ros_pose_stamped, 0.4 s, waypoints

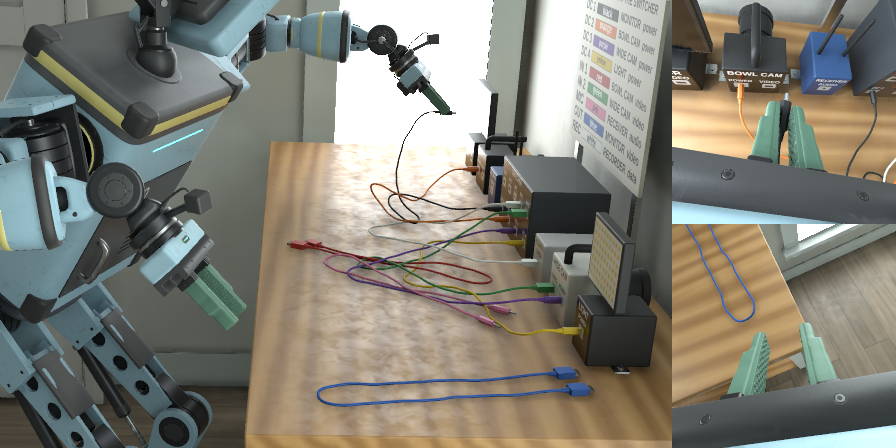R 483 -414 154, 69 14 -71, 19 -98 0, 30. L 454 712 195, 70 14 -70, 21 -98 1, 10. Base. Camera 1004 -1454 679, -33 89 -33, 93 36 4
right_pose: {position: {x: 0.4826, y: -0.4135, z: 0.1537}, orientation: {x: -0.920, y: -0.087, z: -0.380, w: 0.038}}
right_gripper: {position: 0.0303}
left_pose: {position: {x: 0.4537, y: 0.7118, z: 0.1952}, orientation: {x: -0.917, y: -0.099, z: -0.384, w: 0.033}}
left_gripper: {position: 0.0101}
base: {forward: 0.0000, left: 0.0000, turn_left: 0.000}

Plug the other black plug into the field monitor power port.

left_pose: {position: {x: 0.4536, y: 0.7119, z: 0.1951}, orientation: {x: -0.918, y: -0.099, z: -0.383, w: 0.034}}
left_gripper: {position: 0.0000}
base: {forward: 0.0129, left: 0.0218, turn_left: 0.053}
